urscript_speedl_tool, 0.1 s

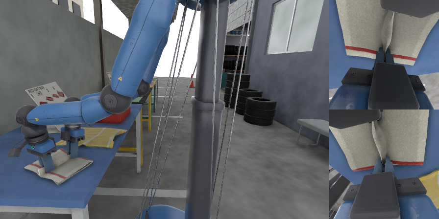R -402 410 705, -5 99 -13, -92 0 40, 11. L -444 410 603, 6 99 13, 92 0 -40, 9. Base. Camera 1232, 1 26 97, 100 -3 0

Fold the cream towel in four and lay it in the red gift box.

speedl(in_tool([0.016, 0.001, -0.072, 0.00, 0.00, 0.00]), a=5) # right
rq_move(240) # right
speedl(in_tool([0.000, 0.002, -0.065, 0.00, 0.00, 0.00]), a=5) # left
rq_move(243) # left
set_base([0.000, 0.000, 0.00])
